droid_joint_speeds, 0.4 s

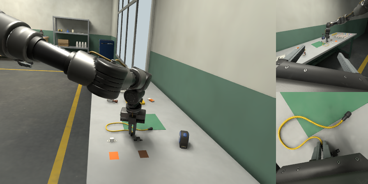R joints 35 70 -43 82 -70 -12 -108, 462 -576 19, 20 7 -98, 33 -94 0, 8. L joints 61 50 -73 98 -19 41 -140, 529 120 255, -1 -100 -7, -94 3 -35, 110. Torso joints 762. Camera -288 -905 468, 88 37 -29, 41 -91 9

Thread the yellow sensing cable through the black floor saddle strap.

[0.16, -0.04, -0.11, -0.32, -0.06, 0.19, -0.80, 1.00, 0.00, 0.00, 0.00, 0.00, 0.00, 0.00, 0.00, 0.00, 0.000]
